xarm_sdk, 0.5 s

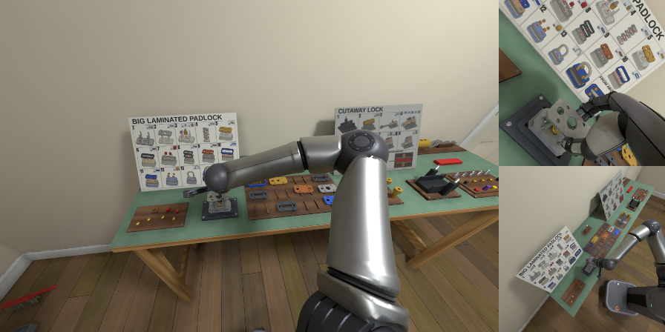R 506 -167 83, 1 3 -100, 90 -43 -1, 35, tips 13 17 104, 20 64 105, 5 64 105, -8 36 47. Base. Head -32 40. Camera 123 -47 544, 65 -41 -64, -53 -85 0
arm.set_servo_cartesian([505.7, -166.5, 82.6, -179.5, -1.8, 64.4])
arm.set_gripper_position(364)
arm.move_thumb(12.8, 16.7, 104.2)
arm.move_index(19.6, 63.8, 105.2)
arm.move_middle(5.1, 63.9, 104.7)
arm.move_ring(-8.1, 35.5, 46.9)
base.move(0.0, 0.0, 0.0)
head.move(-32.0, 39.9)

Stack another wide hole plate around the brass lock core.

arm.set_servo_cartesian([505.8, -166.4, 69.3, -179.7, -2.6, 64.4])
arm.set_gripper_position(206)
arm.move_thumb(14.7, 38.6, 98.1)
arm.move_index(18.7, 52.2, 103.1)
arm.move_middle(4.8, 53.6, 101.6)
arm.move_ring(-8.1, 35.6, 46.8)
base.move(-0.1, -0.1, 0.0)
head.move(-31.9, 39.9)
